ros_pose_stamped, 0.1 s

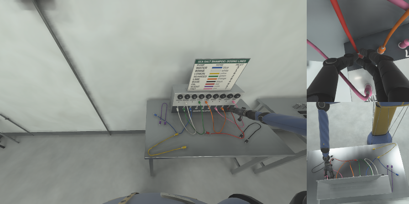R 862 -845 936, 79 -3 -61, 24 94 26, 0, tips 0 -9 176, 15 13 178, -15 5 176. Base. Camera 136 -13 1746, 73 -1 -68, -1 -100 -1
pose: {position: {x: 0.8624, y: -0.8447, z: 0.9364}, orientation: {x: 0.168, y: 0.882, z: 0.063, w: 0.436}}
gripper: {position: 0.0000}
thumb: {thumb_x: 0.0000, thumb_y: -0.0094, thumb_z: 0.1757}
index: {index_x: 0.0152, index_y: 0.0128, index_z: 0.1785}
middle: {middle_x: -0.0152, middle_y: 0.0052, middle_z: 0.1757}
base: {forward: 0.0000, left: 0.0000, turn_left: 0.000}

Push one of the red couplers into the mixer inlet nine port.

pose: {position: {x: 0.8752, y: -0.8430, z: 0.9375}, orientation: {x: 0.168, y: 0.880, z: 0.065, w: 0.439}}
thumb: {thumb_x: 0.0000, thumb_y: -0.0054, thumb_z: 0.1748}
index: {index_x: 0.0152, index_y: 0.0068, index_z: 0.1765}
middle: {middle_x: -0.0152, middle_y: 0.0062, middle_z: 0.1767}
base: {forward: -0.0001, left: 0.0000, turn_left: 0.000}
